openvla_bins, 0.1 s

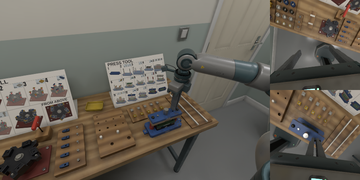R 203 86 648, 0 80 60, 70 -43 56, 9. L -502 197 232, 0 80 60, 68 -44 59, 128. Base. Camera 1423, 0 -79 -61

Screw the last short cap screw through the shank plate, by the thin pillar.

128 129 129 128 128 128 1 128 128 128 128 128 128 255 128 128 128
